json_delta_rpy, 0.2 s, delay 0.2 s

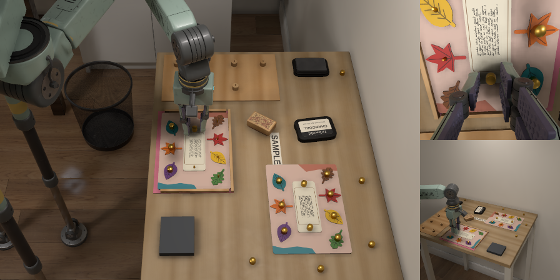R 572 -3 28, 0 0 -100, -100 5 0, 24. Base. Camera 602 -820 1016, 0 61 -79, 100 0 0

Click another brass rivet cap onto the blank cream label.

{"arm": {"position": {"x": 15.5, "y": -42.9, "z": 14.5}}}
